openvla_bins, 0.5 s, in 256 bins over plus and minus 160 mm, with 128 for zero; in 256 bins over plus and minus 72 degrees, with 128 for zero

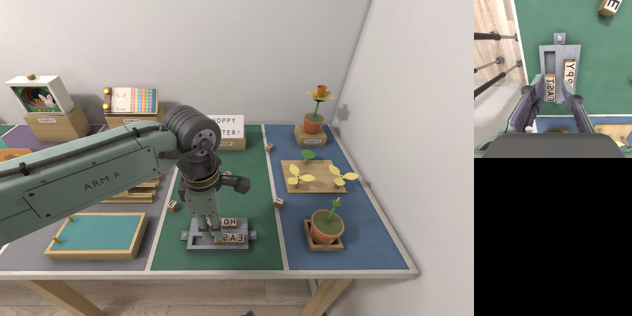R -52 147 493, 7 75 65, 2 -66 75, 33. Base. Camera 513, 0 -75 -66

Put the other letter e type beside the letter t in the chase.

59 90 167 129 142 146 84 128 128 128
